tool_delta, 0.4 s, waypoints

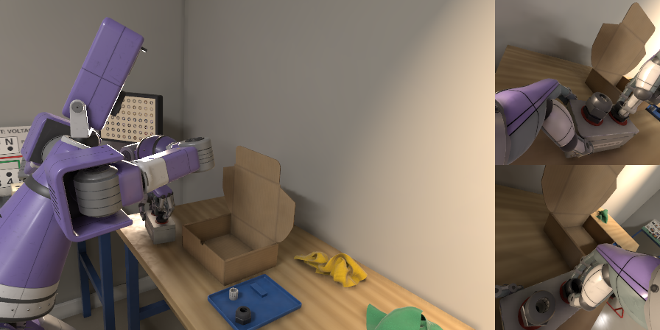R -261 531 1133, 0 100 0, 90 0 -44, 23, tips 13 27 124, 24 65 125, 6 66 125, -10 41 58. L -301 580 1213, 38 54 -75, -90 1 -45, 70, tips 15 -5 125, 23 -90 126, 6 -90 125, -10 -43 55. Base. Camera 626, 2 29 96, 100 -6 0

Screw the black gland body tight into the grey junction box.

R500501500500500604485t504519494i498491498m500491496r500501498 L500499500500500500485t502469497i499515500m500516498r500500500 B500500500
